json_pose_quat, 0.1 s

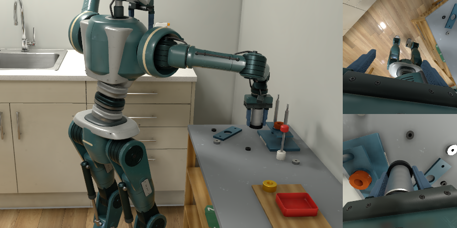R 475 -368 913, 0 -1 -100, -76 65 -1, 57. L 259 126 1271, 0 0 -100, 0 -100 0, 110. Base. Camera -1093 -1340 1626, 68 64 -36, 69 -72 4
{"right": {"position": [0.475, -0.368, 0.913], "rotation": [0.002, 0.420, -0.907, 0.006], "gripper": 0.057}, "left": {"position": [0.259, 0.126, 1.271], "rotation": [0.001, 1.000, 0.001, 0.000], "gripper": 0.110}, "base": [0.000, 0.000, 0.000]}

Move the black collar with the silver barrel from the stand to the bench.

{"right": {"position": [0.448, -0.346, 0.877], "rotation": [0.003, 0.421, -0.907, 0.004], "gripper": 0.048}, "left": {"position": [0.259, 0.126, 1.270]}}
